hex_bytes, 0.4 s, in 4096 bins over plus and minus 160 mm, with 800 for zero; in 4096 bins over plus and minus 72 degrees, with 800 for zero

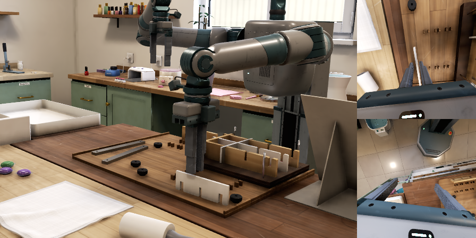R -73 151 1836, 0 100 0, 46 0 -89, 128. L 50 342 1035, 0 100 0, 65 0 76, 20. Base. Camera 425, 1 21 98, 100 -3 0

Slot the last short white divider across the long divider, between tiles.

8008008008008008000007FB80889F7FE8007F3D78800800800
